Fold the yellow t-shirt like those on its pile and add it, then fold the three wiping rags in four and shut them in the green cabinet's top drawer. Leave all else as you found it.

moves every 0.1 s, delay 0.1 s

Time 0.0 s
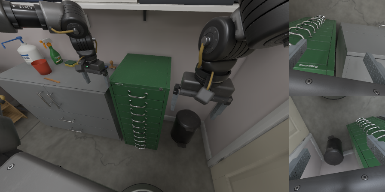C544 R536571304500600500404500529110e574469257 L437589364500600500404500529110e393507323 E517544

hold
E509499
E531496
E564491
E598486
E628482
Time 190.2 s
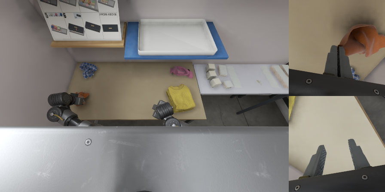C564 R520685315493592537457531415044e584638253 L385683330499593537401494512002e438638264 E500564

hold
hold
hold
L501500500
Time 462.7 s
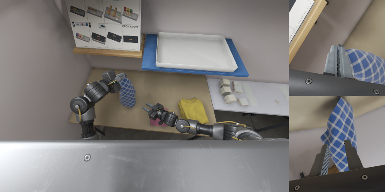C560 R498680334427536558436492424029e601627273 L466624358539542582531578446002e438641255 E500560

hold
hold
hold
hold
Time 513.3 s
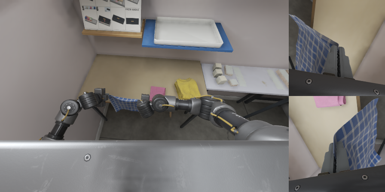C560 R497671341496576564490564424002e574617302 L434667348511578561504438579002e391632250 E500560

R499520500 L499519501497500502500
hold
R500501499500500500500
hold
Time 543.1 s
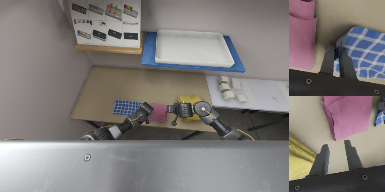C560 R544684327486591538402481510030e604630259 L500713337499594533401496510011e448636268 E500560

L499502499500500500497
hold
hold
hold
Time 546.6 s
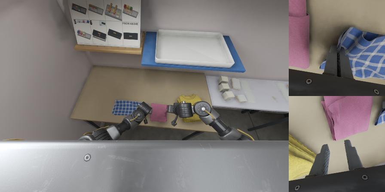C560 R544684327486591538402481510030e604630259 L498713337500594533401496510003e446637267 E500560

hold
hold
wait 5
L498501500
L500499499
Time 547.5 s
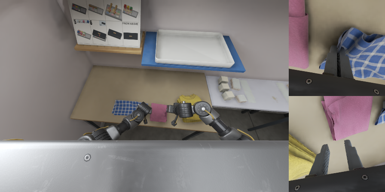C560 R544684327486591538402481510030e604630259 L497713337500594533401496510003e445637267 E500560

L501497499
L503496500
L505496500
L507497500
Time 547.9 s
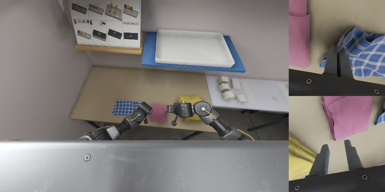C560 R544684327486591538402481510030e605630259 L498712337499594533401496510003e446637267 E500560

L507499499
L507499500
hold
L503499500
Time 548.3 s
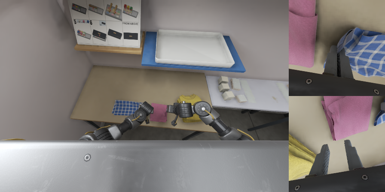C560 R544684327486591538402481510030e604630259 L500711337499594533401496510003e448636267 E500560

hold
hold
hold
L504499500500500500513
L507499499
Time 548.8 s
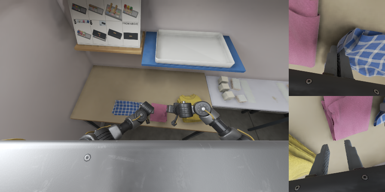C560 R544684327486591538402481510030e604630259 L501711337499594533401496510003e448636268 E500560

L511498499e504498505
Re503498502 L509498499e502498506
L506494499e499499505
L502490499
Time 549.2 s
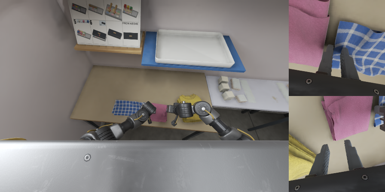C560 R544684327486591539402481510030e605630259 L504710337499594533401496510016e450635270 E500560

L500487499
L497486499
L488485500
L477484501501500499500
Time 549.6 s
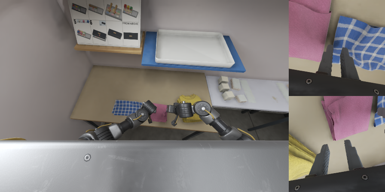C560 R544684327486591538402481510030e605630260 L504706336499594533401496510016e448636269 E500560

L469483502
L467483501501500498500
L467482502
L466484501
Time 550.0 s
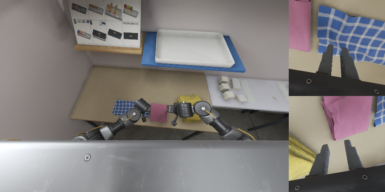C560 R544684327486591538402481510030e605630259 L493699337501594534401497510016e438638266 E500560

L459488503500500499500
L450495503500500499500
L443499505500500498500
L442501505
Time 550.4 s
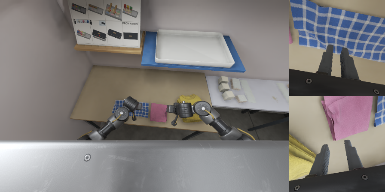C560 R544684327486591538402481510030e605630259 L477695338502594534401499510016e429640259 E500560

L441501505500500498500
L445501505
L453503505500500499500
L462507505
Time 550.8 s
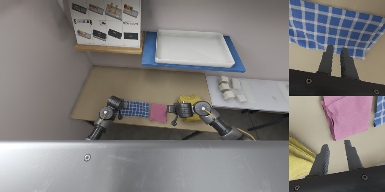C560 R544684327486591538402481510030e605630260 L456696340505594534401501510016e427642249 E500560

L468510504499499499500
L470510504
L471510504
L472509504499500500500
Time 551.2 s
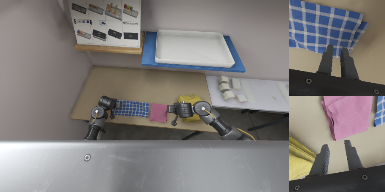C560 R544684327486591538402481510030e605630259 L444699341506594533401503510016e428642247 E500560

L481506503
hold
hold
L500500500
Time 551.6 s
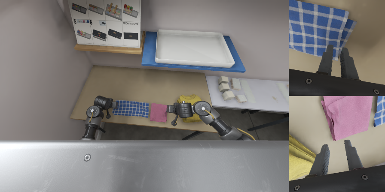C560 R544684327486591538402481510030e605630259 L437701342506595532401503510016e428642248 E500560

hold
L499503500500500500538
L499509499500501500500
L500514499500502500500
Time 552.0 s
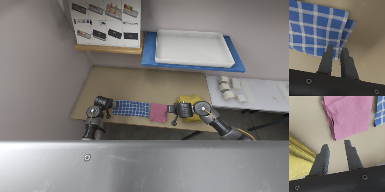C560 R544684327486591538402481510030e605630259 L437702342506595532401503510024e428642248 E500560

L500516498
L501516498500502500500
L500517497
L501515498500502499500
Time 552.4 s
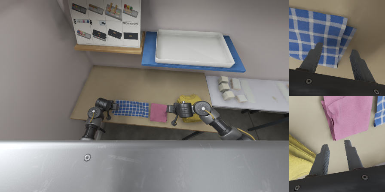C560 R544684327486591538402481510030e605630259 L437709341507595532401503513054e426642249 E500560

L500512499
L500509500
L500508500
L499506500
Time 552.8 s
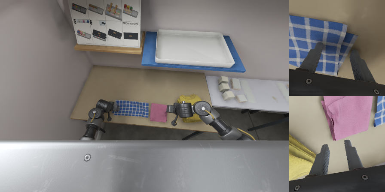C560 R544684327486591538402481510030e605630259 L437713341508595531401504514054e426641249 E500560

hold
hold
hold
L500502500500500500497
L501502501
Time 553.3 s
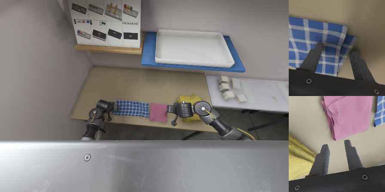C560 R544684327486591538402481510030e605630260 L437713341508595532401504514053e425641250 E500560

L502502501
L502502501500500500497
L503502501
L503502501500500500497
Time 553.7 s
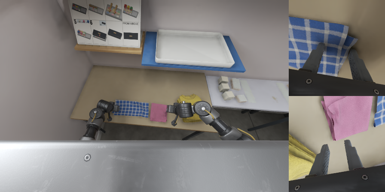C560 R544684327486591538402481510030e605630260 L438713341507595532401503513048e426641250 E500560

hold
L503502501500500500497
L503502501
L502502502500500500497
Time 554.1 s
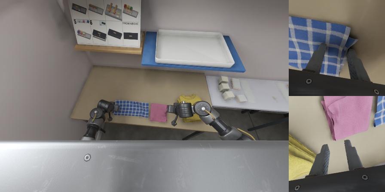C560 R544684327486591538402481510030e605630260 L438713342507595532401503514042e426641250 E500560

L502502502
L502502502500500500497
hold
L501502501500500500497
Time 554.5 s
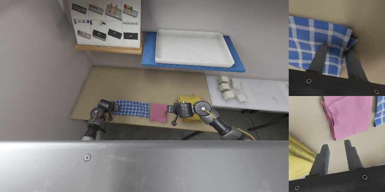C560 R544684327486591538402481510030e605630260 L439713342508595531401504514036e426641251 E500560

hold
L500502501500499500497
hold
L499502501501500501497
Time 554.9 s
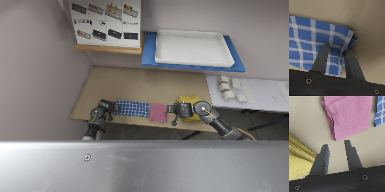C560 R544684327486591538402481510030e605630260 L439713342508595531401504514030e426641251 E500560

hold
L499502500500500501497
hold
L499502500500499500497
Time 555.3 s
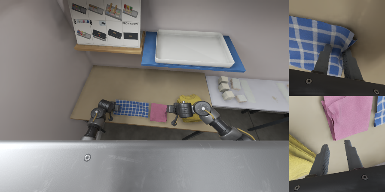C560 R544684327486591538402481510030e605630260 L440713342508595532401503514025e426641250 E500560

hold
L498502500500500500497
hold
L498502500500500501497
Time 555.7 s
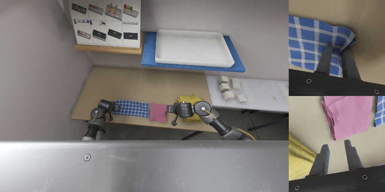C560 R544684327486591538402481510030e605630260 L440713342508594532401504514020e426641250 E500560

L499502500
L499502500500500500497
hold
L499502500499500500497
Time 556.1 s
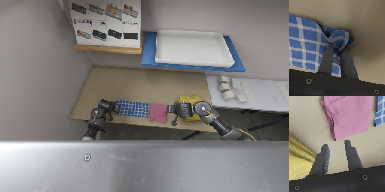C560 R544684327486591538402481510030e605630260 L439713342508594532401504514015e426641250 E500560

hold
L500502500500500501497
hold
L500503499500500500497
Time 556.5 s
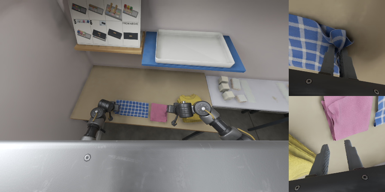C560 R544684327486591538402481510030e605630260 L439713342507594532401503514011e426641250 E500560

hold
hold
L501502499499500500497
hold
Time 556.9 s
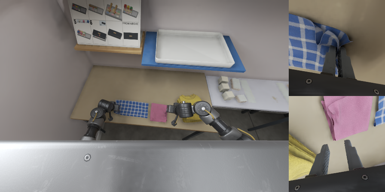C560 R544684327486591538402481510030e605630260 L439713342508594532401503514004e426641250 E500560

L501502498
hold
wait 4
L502496499
L504489499500499500500
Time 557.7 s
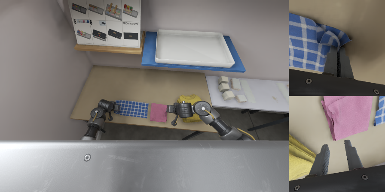C560 R544684327486591538402481510030e605630260 L439713342507594532401503514003e426641250 E500560

L506483500500499501500
L506481500500499501490
L508482500500499501500
L509483499
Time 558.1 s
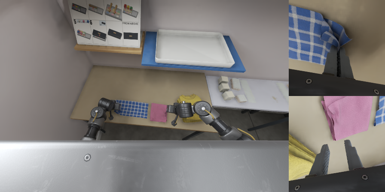C560 R544684327486591538402481510030e605630260 L441707342506594532401502512003e427642249 E500560

L511483499501500501500
L510483498501500501500
L511483498
L511483499501500501500
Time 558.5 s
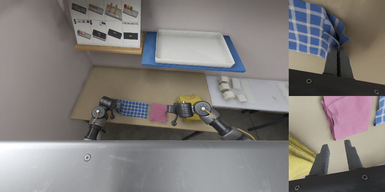C560 R544684327486591538402481510030e605630259 L445700341505594533401501512003e428642247 E500560

L513484499
L515486498
L517487498
L518487498500499501500
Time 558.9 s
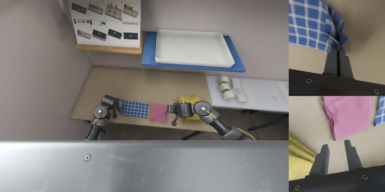C560 R544684327486591538402481510030e605630259 L451694341504594534401500512003e428642247 E500560

L518487498
L518487497
L518490497
L518494497
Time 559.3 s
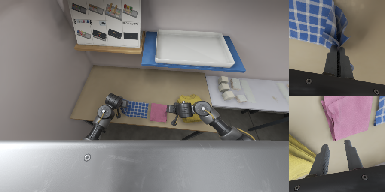C560 R544684327486591538402481510030e605630259 L458690340503594534401499511003e426642249 E500560

L519496498
L519497498
L519497498
L517497498
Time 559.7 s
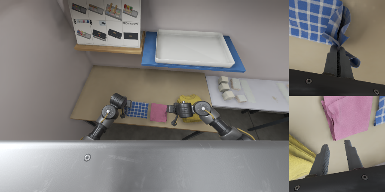C560 R544684327486591538402481510030e605630259 L464688339503594534401499511003e426641252 E500560

L512497499
hold
hold
hold
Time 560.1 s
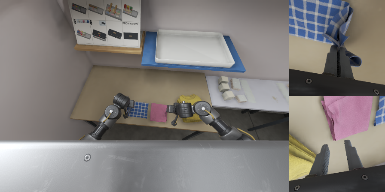C560 R544684327486591538402481510030e605630259 L468688339503594534401499511003e426641254 E500560

hold
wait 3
L507502499500500501500
L514503498
L519504498
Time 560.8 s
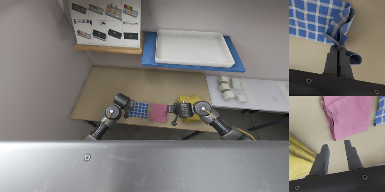C560 R544684327486591538402481510030e605630260 L469688339503594534401499511003e426641254 E500560

L520504498500500501500
L521505498
L520505498
L519506498500500501500
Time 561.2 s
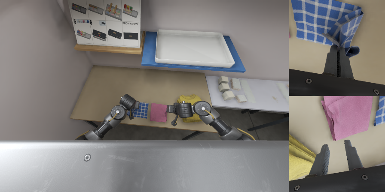C560 R544684327486591538402481510030e605630259 L477690338501594534401497511003e426640259 E500560

L518508497
L517510498
L517511497
L517510498501500501500
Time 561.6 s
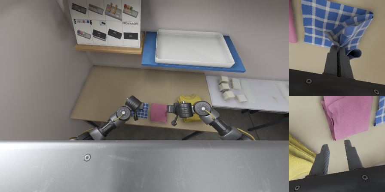C560 R544684327486591538402481510030e605630259 L483693337501594534401497511003e429639262 E500560

L516510498
L514511498
L512512498500500501500
L511512498
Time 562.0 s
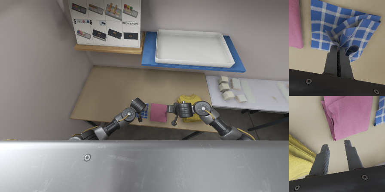C560 R544684327486591538402481510030e605630259 L490698336499594535401495511003e433638266 E500560

L511513498
L511513498500500501500
L510512499
L508512499
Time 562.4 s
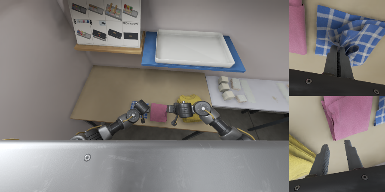C560 R544684327486591538402481510030e605630259 L493702336498594535401494511003e436638267 E500560

L506511499
L505511499
L505510499
L504507500
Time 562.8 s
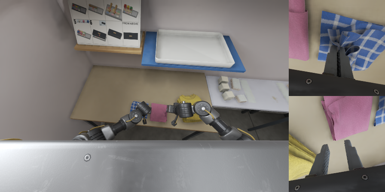C560 R544684327486591538402481510030e605630259 L496706336498594535401494511003e439637268 E500560

hold
hold
hold
L501501499
L503503499
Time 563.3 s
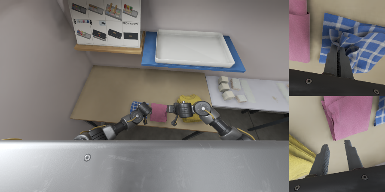C560 R544684327486591538402481510030e605630259 L497708336498594535401494511003e440637268 E500560

L505504499
L504504500
L503502500
hold
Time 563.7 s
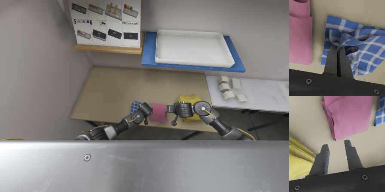C560 R544684327486591538402481510030e605630259 L498709335498594535401494511003e442637268 E500560

hold
hold
L504500499500500499514
L509501499
L512501499499500499500
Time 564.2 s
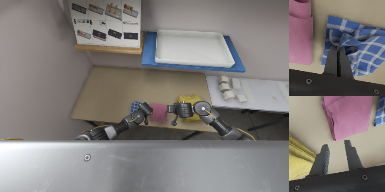C560 R544684327486591538402481510030e605630259 L498709335498594535401494511003e442637268 E500560

L512501499499500499500
L511501499500500498500
L511500498500500498500
L507495499500500498500
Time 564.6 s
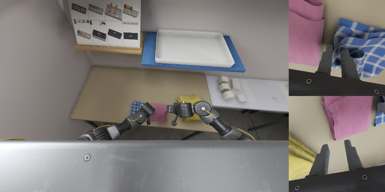C560 R544684327486591538402481510030e605630259 L503710335501594534401497511017e446636268 E500560

L503489499
L500484499500500499500
L497484499500501499500
L489484497501503498500
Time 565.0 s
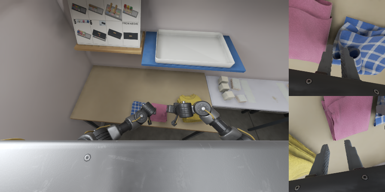C560 R544684327486591538402481510030e605630259 L505705334502594534401498511017e445637267 E500560

L479485496501505498500e469505491
L472486494502507499500e464506488
L470486493502507499500
L471486492502508499500
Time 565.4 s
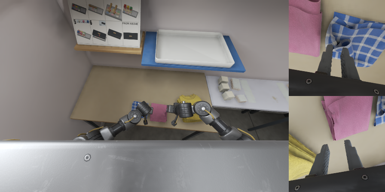C560 R544684327486591538402481510030e605630259 L497700333506593535402500518017e433639263 E500560

L472486493502507499500
L482491496
hold
hold
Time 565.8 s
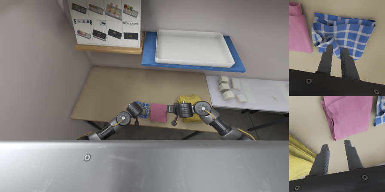C560 R544684327486591538402481510030e605630260 L489696331510592537403500525017e426640258 E500560

hold
hold
L504503504499493499513
L507507507498485497500
